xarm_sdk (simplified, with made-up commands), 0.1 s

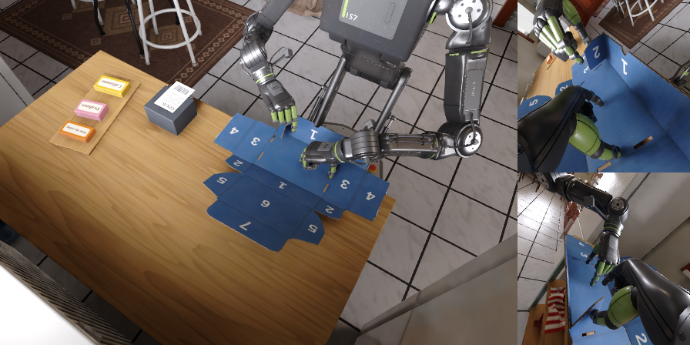R 362 -81 82, 16 33 -93, 40 84 37, 31, tips 14 14 124, 15 78 126, 6 43 74, -10 40 66, -21 40 59. L 411 51 16, 9 -1 -100, 1 100 0, 55, tips 15 1 124, 16 -94 126, 6 -44 75, -10 -41 66, -22 -39 60. Base. Camera 981 212 918, -44 -28 -85, -54 84 0
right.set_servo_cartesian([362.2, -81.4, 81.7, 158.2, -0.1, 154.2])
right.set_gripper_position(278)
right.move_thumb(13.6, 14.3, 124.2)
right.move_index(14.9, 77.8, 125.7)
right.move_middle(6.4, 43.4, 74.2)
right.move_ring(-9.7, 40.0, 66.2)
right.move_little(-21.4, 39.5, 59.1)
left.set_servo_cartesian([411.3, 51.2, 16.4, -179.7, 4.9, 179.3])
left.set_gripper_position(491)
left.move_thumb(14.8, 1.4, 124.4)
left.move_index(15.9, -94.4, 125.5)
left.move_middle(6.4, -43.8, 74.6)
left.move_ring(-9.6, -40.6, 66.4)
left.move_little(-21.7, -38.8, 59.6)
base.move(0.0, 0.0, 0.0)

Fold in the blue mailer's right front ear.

right.set_servo_cartesian([346.5, -58.2, 70.4, 158.1, -0.1, 154.1])
right.set_gripper_position(247)
right.move_thumb(15.1, 18.2, 123.4)
right.move_index(15.0, 77.9, 125.7)
right.move_middle(6.3, 43.4, 73.6)
right.move_ring(-10.4, 39.8, 65.6)
right.move_little(-21.2, 39.6, 59.0)
left.set_servo_cartesian([409.2, 54.9, -0.2, -180.3, 4.2, 178.7])
left.set_gripper_position(359)
left.move_thumb(12.8, -5.4, 125.3)
left.move_index(18.6, -89.0, 126.6)
left.move_middle(6.5, -43.8, 74.7)
left.move_ring(-9.6, -40.7, 66.6)
left.move_little(-21.6, -38.8, 59.6)
